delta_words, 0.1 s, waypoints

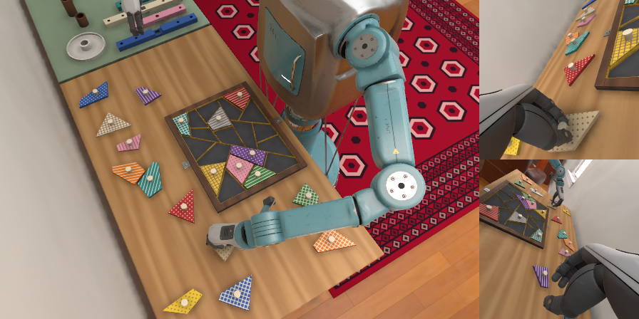R -323 804 920, 0 100 0, 7 0 -100, 25, tips 15 27 124, 21 67 125, 4 66 125. L -51 959 274, 0 100 0, 99 0 -10, 6, tips 15 -37 125, 21 -60 126, 4 -56 125. Base. Camera 986, -1 88 48, 100 1 0

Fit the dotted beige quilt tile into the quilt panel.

R near 1 open 1t500500500i500500500m500500500 L up 23 away 5 tipaway 0 close 6t501495498i500505499m500500500 B500500500
